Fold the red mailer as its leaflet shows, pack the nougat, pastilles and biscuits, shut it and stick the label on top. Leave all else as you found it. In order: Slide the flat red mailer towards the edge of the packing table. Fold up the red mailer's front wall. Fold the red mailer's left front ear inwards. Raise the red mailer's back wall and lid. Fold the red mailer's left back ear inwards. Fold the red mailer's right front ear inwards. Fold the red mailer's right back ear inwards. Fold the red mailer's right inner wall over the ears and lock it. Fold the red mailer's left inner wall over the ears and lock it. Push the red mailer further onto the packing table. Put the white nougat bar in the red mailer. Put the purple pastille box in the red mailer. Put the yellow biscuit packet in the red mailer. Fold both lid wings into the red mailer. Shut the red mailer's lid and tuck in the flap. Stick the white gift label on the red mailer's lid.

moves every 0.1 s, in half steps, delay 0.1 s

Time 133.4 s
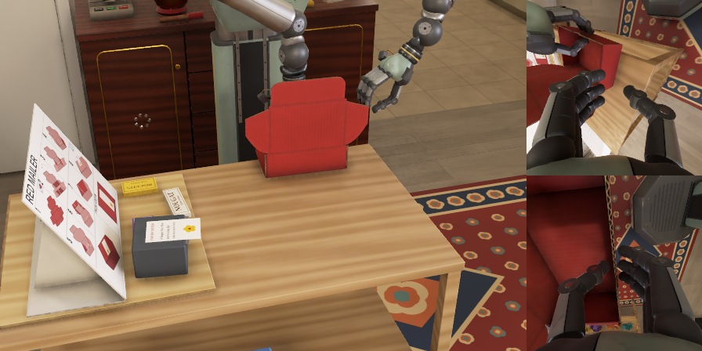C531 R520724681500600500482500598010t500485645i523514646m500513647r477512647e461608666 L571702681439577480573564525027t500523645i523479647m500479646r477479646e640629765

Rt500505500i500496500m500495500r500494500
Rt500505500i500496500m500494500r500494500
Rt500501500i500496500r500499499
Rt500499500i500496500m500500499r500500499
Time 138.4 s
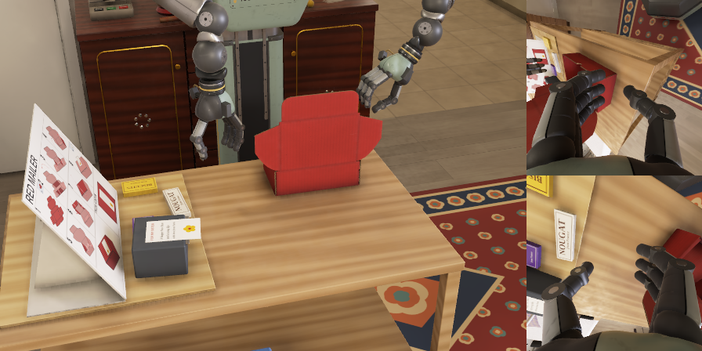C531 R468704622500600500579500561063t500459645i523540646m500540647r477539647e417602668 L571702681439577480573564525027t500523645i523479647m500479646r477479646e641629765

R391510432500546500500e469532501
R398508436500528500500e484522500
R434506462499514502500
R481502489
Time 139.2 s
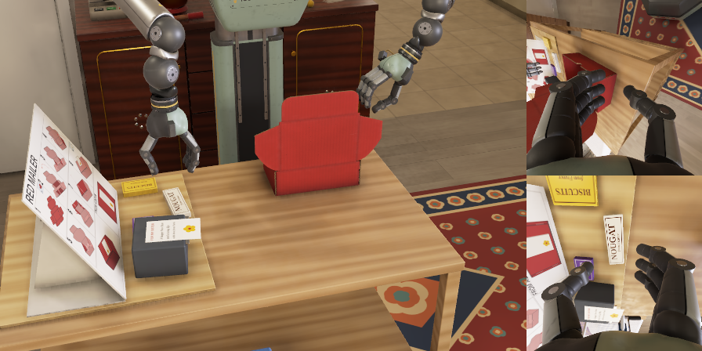C531 R446705608500600500594500535063t500459645i523540646m500540647r477539647e409608669 L571702681439577480573564525027t500523645i523479647m500479646r477479646e640629765

R499518502
R501548503500496500500
R501568503500494500500e504546489
R500570500e507550488
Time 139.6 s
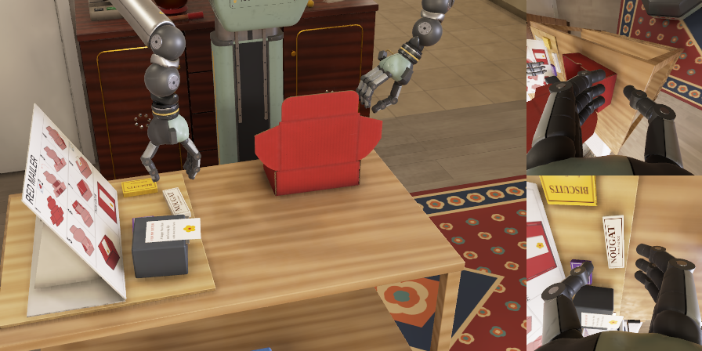C531 R446712608500600500593500536063t500459645i523540646m500540647r477539647e410611668 L571702681439577480573564525027t500523645i523479647m500479646r477479646e640629765

R498560499
R499550502
R500542504
R499540502
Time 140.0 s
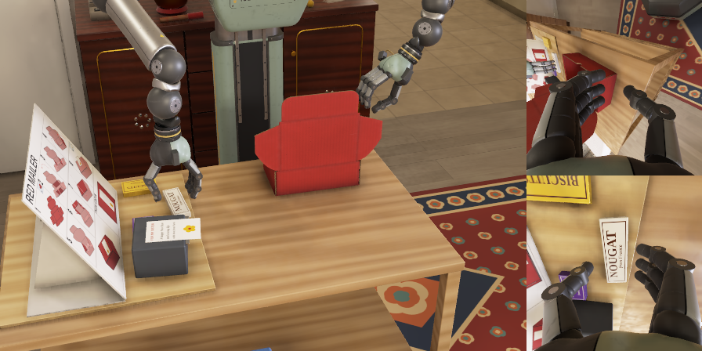C531 R446724607500600500593500537063t500459645i523540646m500540647r477539647e411620666 L571702681439577480573564525027t500523645i523479647m500479646r477479646e640629765

R500528500t500504500i500497500m500496500r500496500
R499516502t500505500i500495500m500495500r500495500
Rt500505500m500495500r500495500
Rt500505500i500495500m500495500r500495500
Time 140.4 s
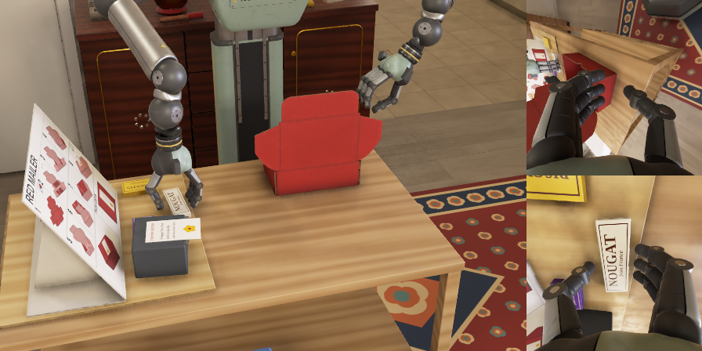C531 R446729607500600500593500537057t500462645i523537646m500537647r477536647e412623665 L571702681439577480573564525027t500523645i523479647m500479646r477479646e640629765

Rt500505500i500495500m500495500r500495500
Rt500505500i500495500m500495500r500495500
Rt500505500i500495500m500495500r500495500
Rt500505500i500495500m500494500r500495500
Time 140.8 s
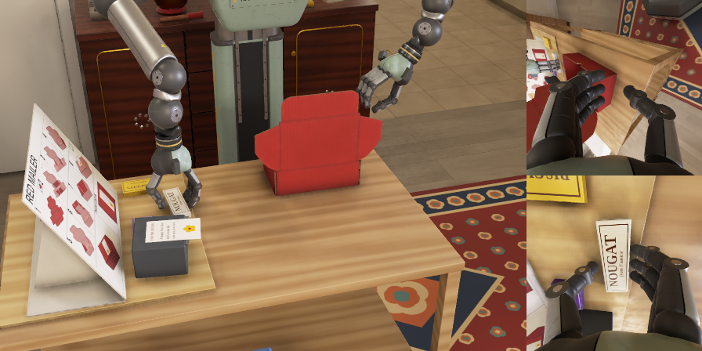C531 R446729607500600500593500537047t500467645i523531647m500531647r477531647e412623665 L571702681439577480573564525027t500523645i523479647m500479646r477479646e641629765

Rt500505500i500495500m500494500r500494500
Rt500506500i500495500m500494500r500494500
Rt500506500i500495500m500494500r500494500
Rt500502500i500499500m500499500r500499500
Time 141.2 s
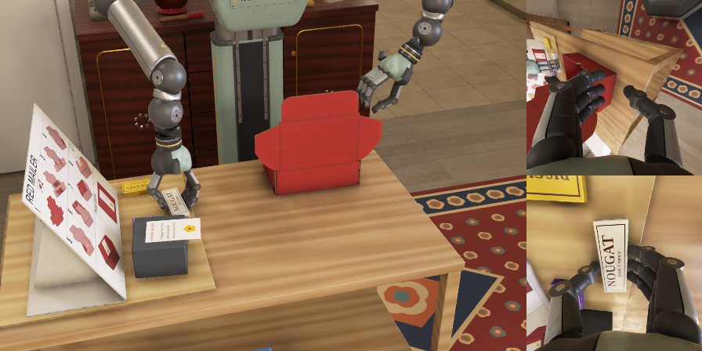C531 R446729607500600500593500537036t500471646i523526647m500525647r477525647e412623665 L571702681439577480573564525027t500523645i523479647m500479646r477479646e641629765

Rt500505498i500499499m500498499r500498499
Rt500509497i500497499m500496498r500496498
Rt500511497i500495499m500494498r500494498
hold
Ri500495499
hold
R499484502
R499454502
R501432503
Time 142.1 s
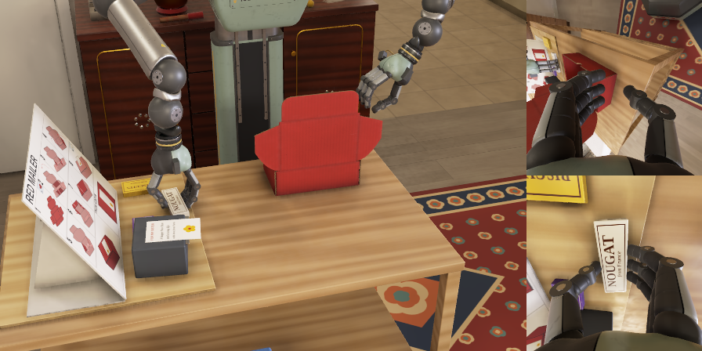C531 R446728607500600500593500537035t500472645i523526646m500525647r477525647e411623666 L571702681439577480573564525027t500523645i523479647m500479646r477479646e641629765

R500428504
R500428504
R499430502e503458506
R516444528500490500500e494460510
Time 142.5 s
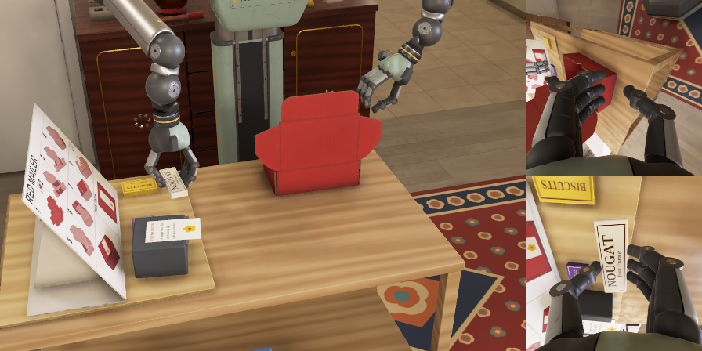C531 R446712608500600500593500537035t500472645i523526646m500525647r477525647e409615668 L571702681439577480573564525027t500523645i523479647m500479646r477479646e640629765

R545472575500474500500e479470516
R566490605500458500500
R574496612500446500500
R585496605500436500500
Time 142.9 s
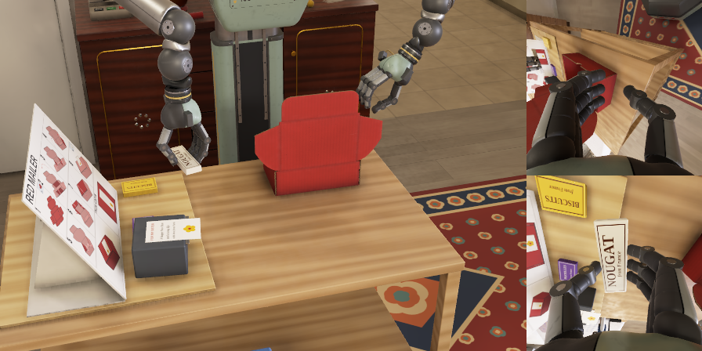C531 R454705621500600499585500553035t500472645i523526646m500525647r477525647e404608671 L571702681439577480573564525027t500523645i523479647m500479646r477479646e641629765

R596496593500434500500
R610496578502434501500e570480479
R617498561502434501500e593478475
R625500547500434500500e608480477
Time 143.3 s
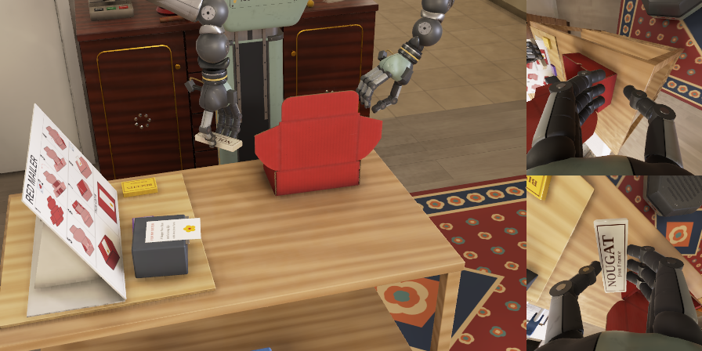C531 R475703641500600499550501587035t500472645i523526646m500525647r477525647e412605669 L571702681439577480573564525027t500523645i523479647m500479646r477479646e640629765

R627500532500436500500e615490481
R628500514500438500500e624492489
R629500497500442500500e630494499
R622508485501456498500e626504506
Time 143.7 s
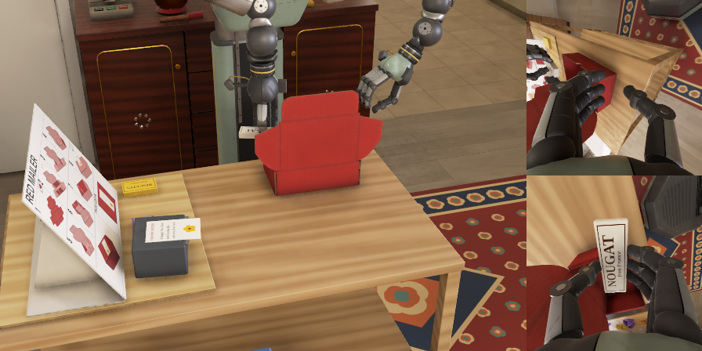C531 R503703648499600500502500600035t500472645i523526646m500525647r477525647e437602665 L571702681439577480573564525027t500523645i523479647m500479646r477479646e640629765

R613520485499474497500
R579522488498488499500
R534512494
hold
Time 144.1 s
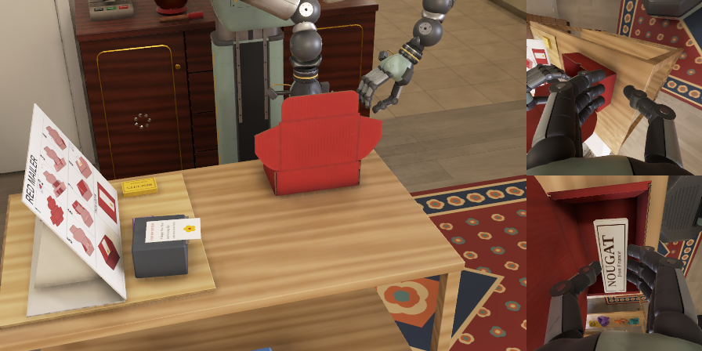C531 R527706645499600500479500598035t500472645i523526646m500525647r477525647e461605667 L572702681439577480573564525027t500523645i523479647m500479646r477479646e640629765

hold
hold
R499502502
hold
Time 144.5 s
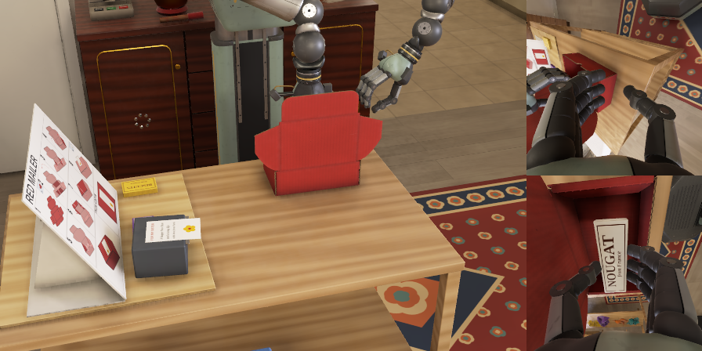C531 R527707645500600500479500598035t500472645i523526646m500525647r477525647e462605667 L571702681439577480573564525027t500523645i523479647m500479646r477479646e640629765

R499502502
R499500502
hold
hold
R501524491
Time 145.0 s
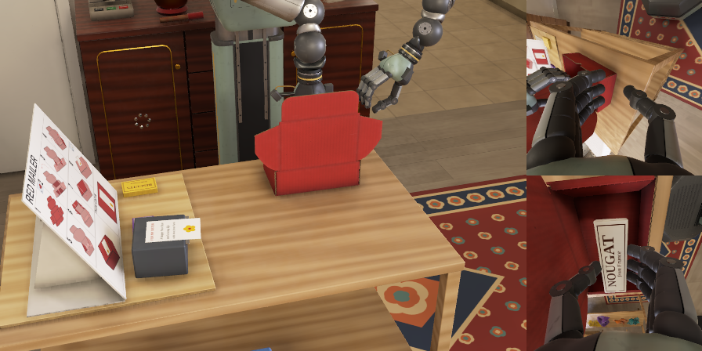C531 R528707645500600500479500598035t500472645i523526646m500525647r477525647e462605667 L571702681439577480573564525027t500523645i523479647m500479646r477479646e640629765

R503548483
R501562487
R500566493
R498568499
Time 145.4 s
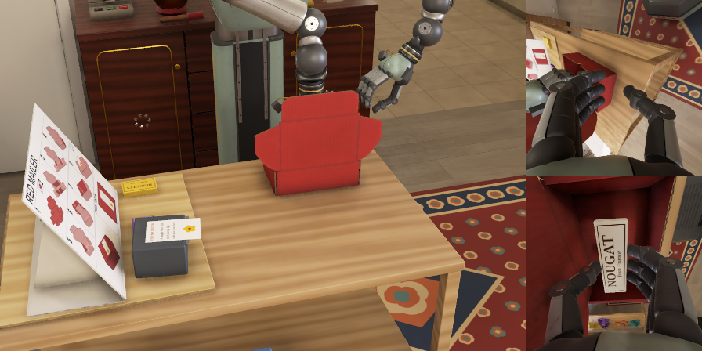C531 R529715642500600500480500598035t500472645i523526646m500525647r477525647e465611666 L571702681439577480573564525027t500523645i523479647m500479646r477479646e640629765

R496562500
R497548501
R497534501t500508498i500496499m500496499r500496499
R498518503t500503500i500499500m500499500r500499500
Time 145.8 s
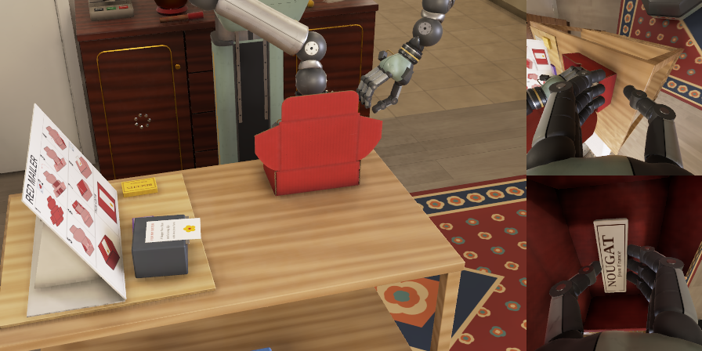C531 R529728642500600500479500598035t500472645i523526646m500525647r477525647e467620665 L571702681439577480573564525027t500523645i523479647m500479646r477479646e640629765

Rt500499500i500501500m500501500r500501500
hold
R497500501t500499500i500501500m500501500r500501500
Ri500501500m500501500r500501500
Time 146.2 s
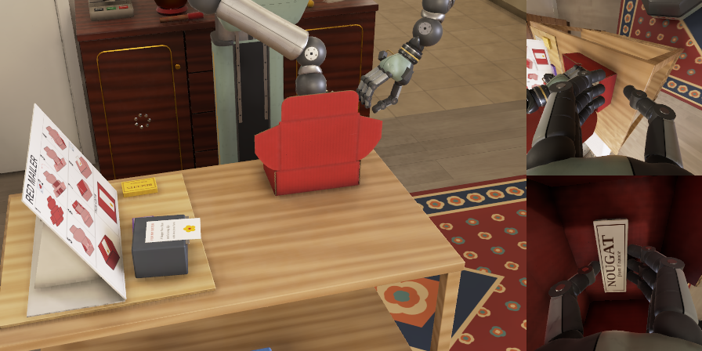C531 R529730642500600500479500598038t500470645i523527647m500527647r477526647e467621665 L571702681439577480573564525027t500523645i523479647m500479646r477479646e640629765

Rt500497500i500503500m500503500r500503500
Rt500493499i500506500m500507500r500507500
Rt500492499
hold
Rt500495500
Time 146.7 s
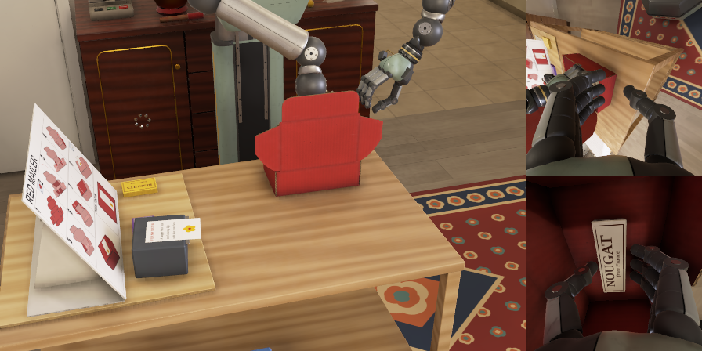C531 R529730642500600500479500598050t500465645i523532647m500533647r477532647e467621665 L571702681439577480573564525027t500523645i523479647m500479646r477479646e640629765

Rt500497500
Rt500499500
hold
Rt500501500
hold
Rt500502500
Rt500502500
Rt500502500
Rt500502500
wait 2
R496500502
hold
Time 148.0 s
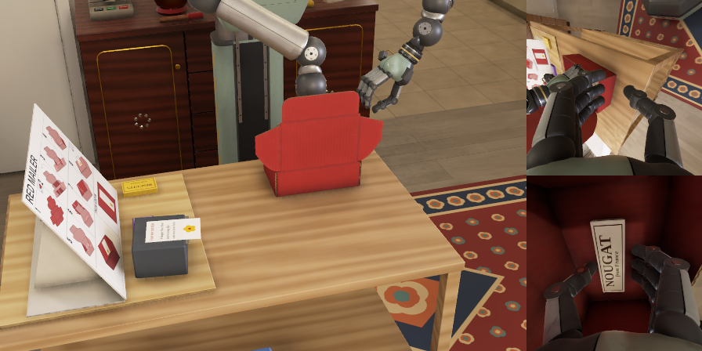C531 R529730642500600500479500598051t500464645i523533647m500534647r477533647e467621665 L571702681439577480573564525027t500523645i523479647m500479646r477479646e640629765

hold
hold
R497468501
R498438503
R498426503
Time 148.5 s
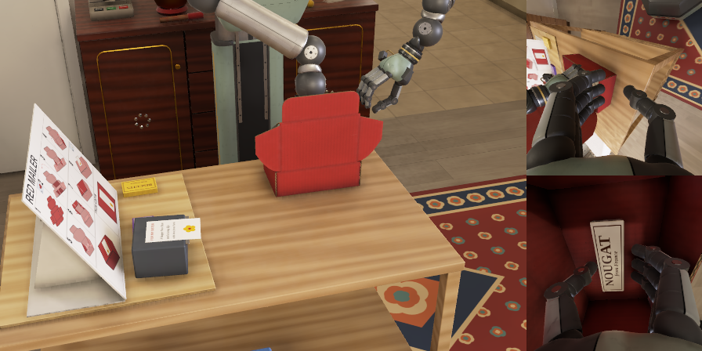C531 R528728642500600500479500598051t500465645i523533647m500534647r477533647e466619665 L571702681439577480573564525027t500523645i523479647m500479646r477479646e640629765

R497428505e489448507
R495428513e488446509
R492432525e486452508
R489436540e477454508
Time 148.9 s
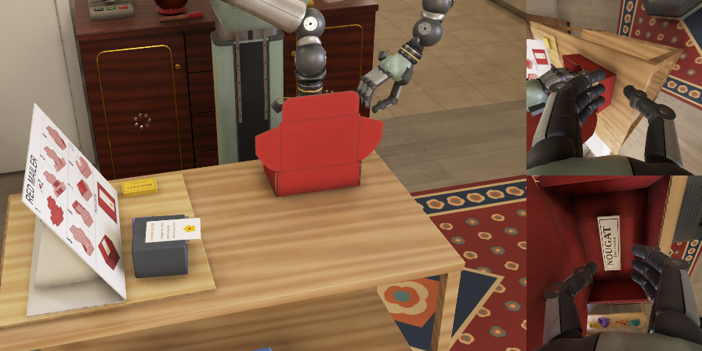C531 R528711643500600499479501598051t500465645i523533647m500534647r477533647e463608666 L571702681439577480573564525027t500523645i523479647m500479646r477479646e640629765

R484438551
R482442566
R479452571
R484474547
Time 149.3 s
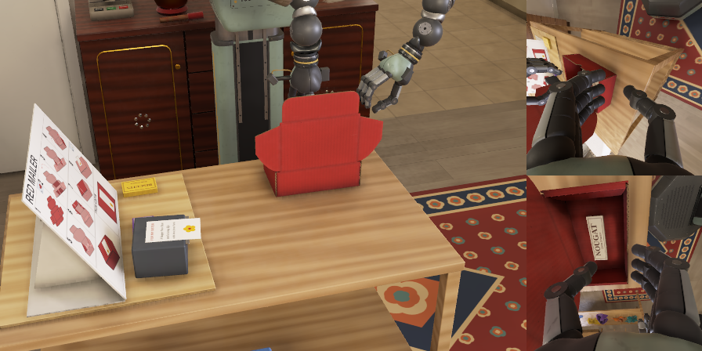C531 R526698654500600499480501598051t500465645i523533647m500534647r477533647e457599668 L571702681439577480573564525027t500523645i523479647m500479646r477479646e640629765

R494492518
hold
hold
hold
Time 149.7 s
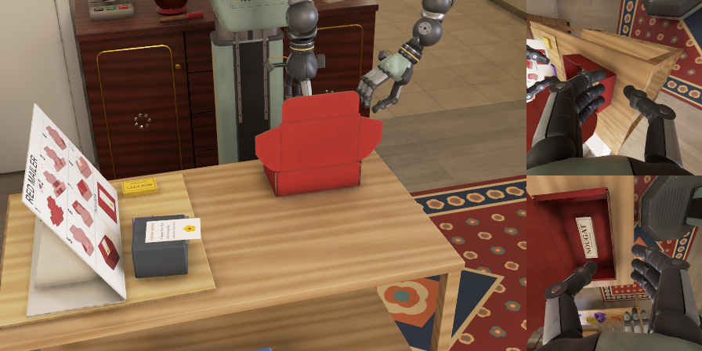C531 R524694660500600499480501598051t500465645i523533647m500534647r477533647e454596668 L571702681439577480573564525027t500523645i523479647m500479646r477479646e640629765

hold
B501501504
R497502501 B506503514
B512506529
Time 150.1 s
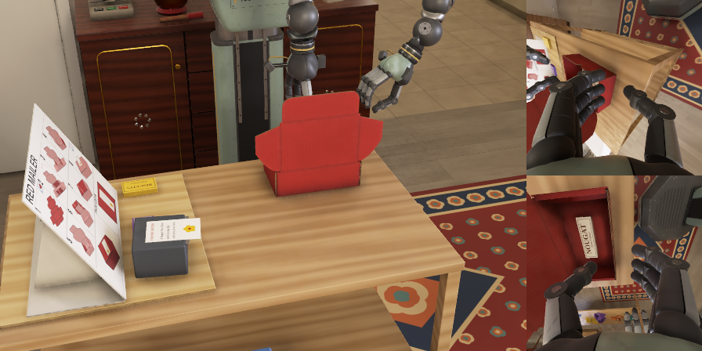C531 R524694660500600499479501598051t500465645i523533647m500534647r477533647e455596668 L572702681439577480573564525027t500523645i523479647m500479646r477479646e641629766

B517509544
B521513557
B524515565
B526516571
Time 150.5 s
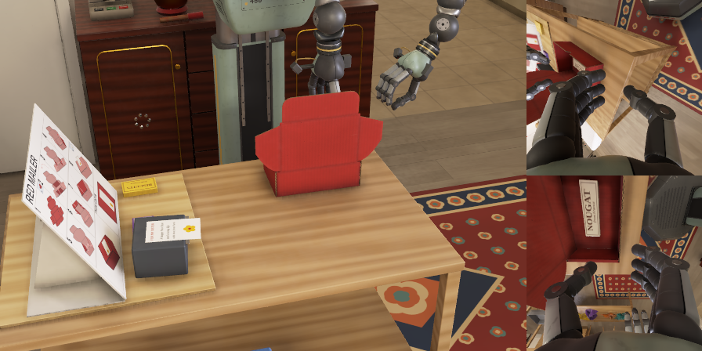C531 R544694658500600500467500595051t500465645i523533647m500534647r477533647e474597659 L588702686442577473569564534027t500523645i523479647m500479646r477479646e647629778

B526515570
B525515568
B522513561
B519511551
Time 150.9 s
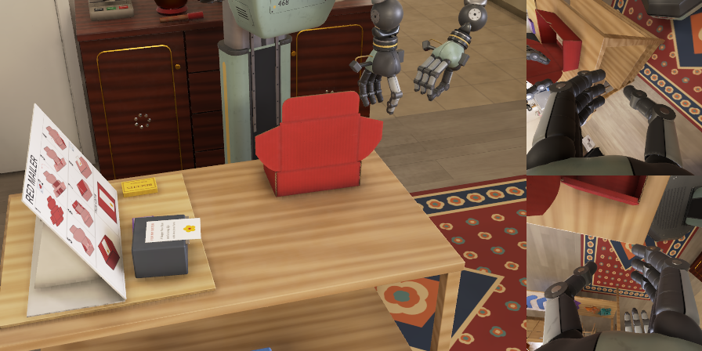C531 R578694663500600499448500586051t500465645i523533647m500534647r477533647e509596649 L616702699449577461560564548027t500523645i523479647m500479646r477479646e653629802

B514508538
B508505523
hold
hold
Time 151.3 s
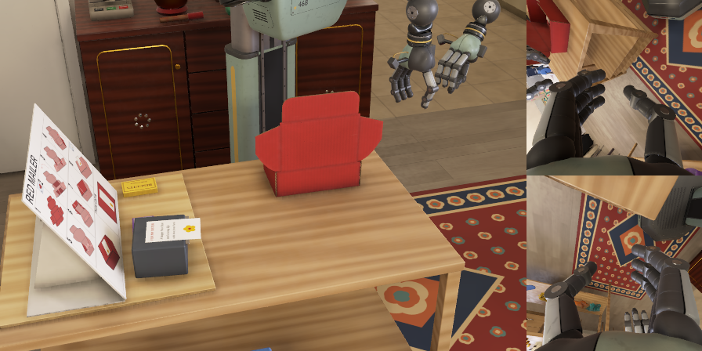C531 R597694669500600499438500579051t500465645i523533647m500534647r477533647e530596646 L630702710454577455554564555027t500523645i523479647m500479646r477479646e654629816

hold
hold
hold
hold
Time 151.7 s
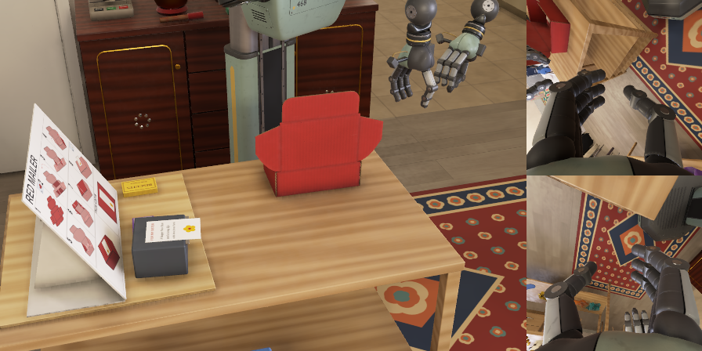C531 R597694669500600499438501579051t500465645i523533647m500534647r477533647e530596646 L629702710454577455554564555027t500523645i523479647m500479646r477479646e654629816

hold
hold
hold
E490500
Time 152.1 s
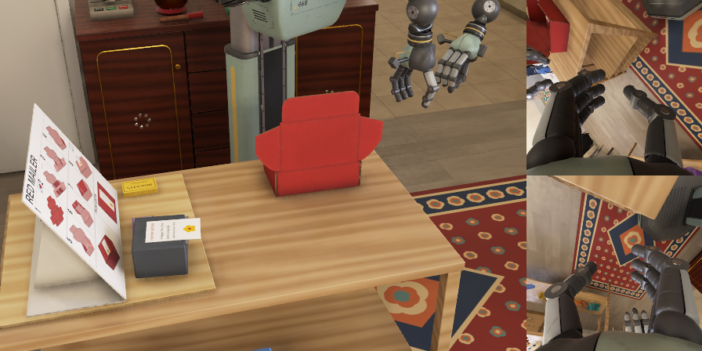C531 R597694670500600499438500579051t500465645i523533647m500534647r477533647e531597646 L630702710454577455554564555027t500523645i523479647m500479646r477479646e654629816

E469499
E438498
E406497
E379497
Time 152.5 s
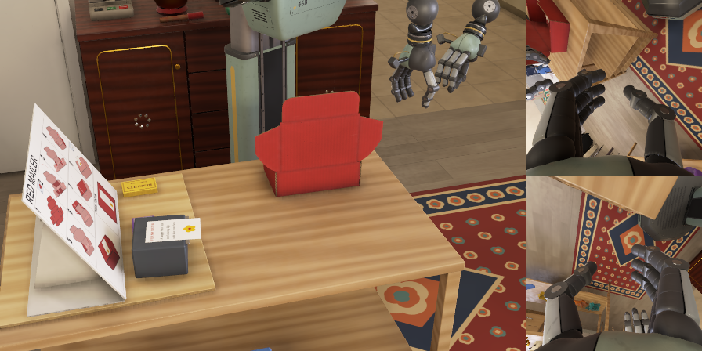C531 R597694670500600499438500579051t500465645i523533647m500534647r477533647e531597646 L630702710454577455554564555027t500523645i523479647m500479646r477479646e654629816

E359496
E350496
E350496
E361496
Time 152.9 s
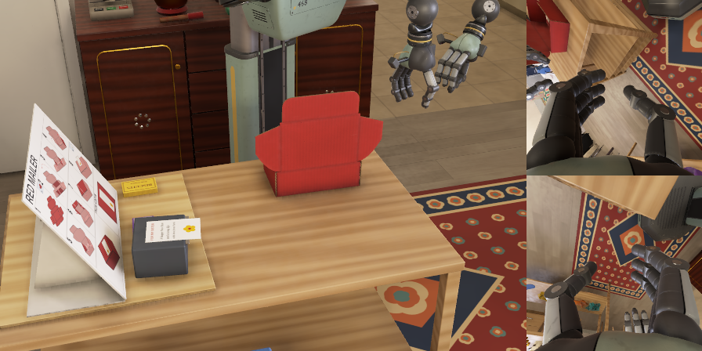C531 R597694670500600499438500579051t500465645i523533647m500534647r477533647e531597646 L630702710454577455554564555027t500523645i523479647m500479646r477479646e654629816

E382497
E412498
E447499
hold
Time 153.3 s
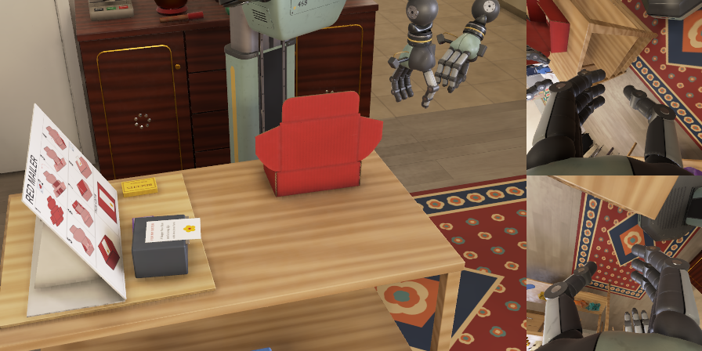C531 R597694670500600499438500579051t500465645i523533647m500534647r477533647e531597646 L630702710454577455554564555027t500523645i523479647m500479646r477479646e654629816

hold
hold
hold
hold
